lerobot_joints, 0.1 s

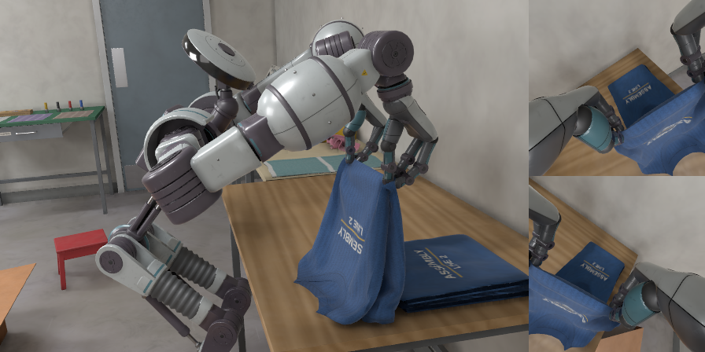R joints 144 76 -77 95 97 -101 2, 640 -524 300, -30 -11 -95, 89 32 -32, 0, tips 22 45 154, 30 62 155, 9 62 155. L joints 158 -7 -90 85 -75 96 -69, 563 -330 290, -31 -11 -94, -88 -33 33, 0, tips 22 -47 153, 30 -64 155, 7 -62 153. Torso joints 271. Base. Camera 540 -1545 608, -16 95 -28, 99 15 -5
{"right_j1.pos": 143.8, "right_j2.pos": 76.1, "right_j3.pos": -77.2, "right_j4.pos": 95.5, "right_j5.pos": 97.3, "right_j6.pos": -100.6, "right_j7.pos": 1.8, "right_grip.pos": 0, "right_thumb_x.pos": 21.8, "right_thumb_y.pos": 44.8, "right_thumb_z.pos": 154.2, "right_index_x.pos": 29.7, "right_index_y.pos": 62.4, "right_index_z.pos": 154.9, "right_middle_x.pos": 9.1, "right_middle_y.pos": 61.5, "right_middle_z.pos": 154.6, "left_j1.pos": 158.0, "left_j2.pos": -6.7, "left_j3.pos": -89.6, "left_j4.pos": 85.0, "left_j5.pos": -75.3, "left_j6.pos": 96.1, "left_j7.pos": -68.7, "left_grip.pos": 0, "left_thumb_x.pos": 21.8, "left_thumb_y.pos": -46.6, "left_thumb_z.pos": 153.0, "left_index_x.pos": 29.8, "left_index_y.pos": -64.3, "left_index_z.pos": 154.8, "left_middle_x.pos": 7.1, "left_middle_y.pos": -62.1, "left_middle_z.pos": 153.0, "t1.pos": 271.3, "forward.pos": 0.0, "left.pos": 0.0, "turn_left.pos": 0.0}

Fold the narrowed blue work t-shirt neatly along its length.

{"right_j1.pos": 145.4, "right_j2.pos": 74.0, "right_j3.pos": -80.3, "right_j4.pos": 93.4, "right_j5.pos": 97.3, "right_j6.pos": -99.8, "right_j7.pos": 1.7, "right_grip.pos": 0, "right_thumb_x.pos": 25.8, "right_thumb_y.pos": 85.2, "right_thumb_z.pos": 136.1, "right_index_x.pos": 28.2, "right_index_y.pos": 36.2, "right_index_z.pos": 142.3, "right_middle_x.pos": 6.9, "right_middle_y.pos": 50.1, "right_middle_z.pos": 148.1, "left_j1.pos": 156.9, "left_j2.pos": -6.0, "left_j3.pos": -90.2, "left_j4.pos": 83.6, "left_j5.pos": -75.5, "left_j6.pos": 96.0, "left_j7.pos": -70.7, "left_grip.pos": 0, "left_thumb_x.pos": 26.1, "left_thumb_y.pos": -82.3, "left_thumb_z.pos": 136.6, "left_index_x.pos": 28.1, "left_index_y.pos": -40.3, "left_index_z.pos": 142.8, "left_middle_x.pos": 6.9, "left_middle_y.pos": -53.6, "left_middle_z.pos": 148.2, "t1.pos": 271.1, "forward.pos": 0.0, "left.pos": -0.2, "turn_left.pos": 0.0}
